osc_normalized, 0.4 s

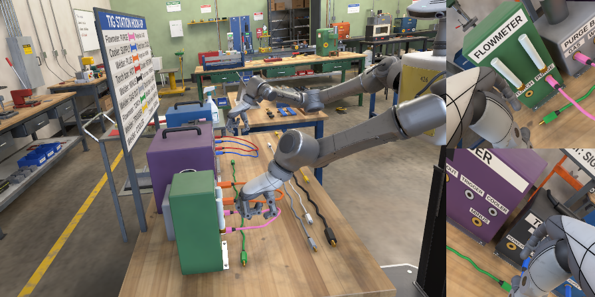R 741 -343 184, -1 0 -100, 100 2 -1, 16, tips 16 28 122, 17 73 123, 6 47 80, -11 44 71. L 750 330 157, -1 0 -100, -100 9 1, 17, tips 16 -27 122, 18 -74 124, 6 -47 80, -11 -44 72. Base. Camera 831 1062 650, -1 -93 -36, -99 4 -9

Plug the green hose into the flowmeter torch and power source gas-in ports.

[0.016, -0.006, 0.006, 0.001, -0.005, -0.006, 0.69, 0.000, 0.000, 0.000, 0.000, 0.000, 0.000, 0.000, 0.000, 0.000, 0.000, 0.000, 0.000, 0.130, 0.002, -0.370, 0.000, 0.000, 0.000, 0.68, 0.000, 0.000, 0.000, 0.000, 0.000, 0.000, 0.000, 0.000, 0.000, 0.000, 0.000, 0.000, 0.000, 0.000, 0.000]
